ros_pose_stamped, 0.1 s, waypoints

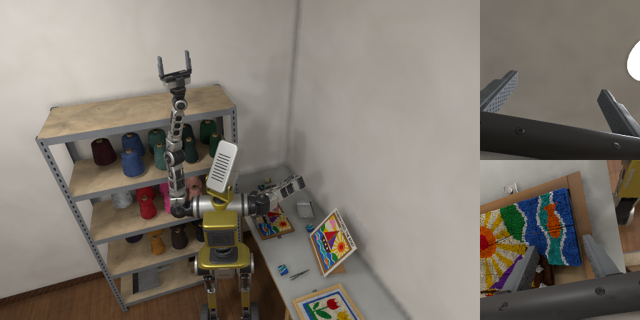R 211 -251 39, -30 -26 -92, -28 94 -18, 61. L 111 142 1155, -8 -5 100, -58 81 -1, 110. Base. Camera -1083 -97 1473, 82 -1 -58, -3 -100 -3
right_pose: {position: {x: 0.2109, y: -0.2505, z: 0.0385}, orientation: {x: 0.126, y: -0.970, z: 0.114, w: 0.172}}
right_gripper: {position: 0.0612}
left_pose: {position: {x: 0.1107, y: 0.1422, z: 1.1548}, orientation: {x: 0.009, y: -0.047, z: 0.304, w: 0.951}}
left_gripper: {position: 0.1100}
base: {forward: 0.0000, left: 0.0000, turn_left: 0.000}

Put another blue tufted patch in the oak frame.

right_pose: {position: {x: 0.2108, y: -0.2503, z: 0.0384}, orientation: {x: 0.126, y: -0.971, z: 0.106, w: 0.173}}
right_gripper: {position: 0.0573}
left_pose: {position: {x: 0.1108, y: 0.1422, z: 1.1548}, orientation: {x: 0.009, y: -0.048, z: 0.304, w: 0.951}}
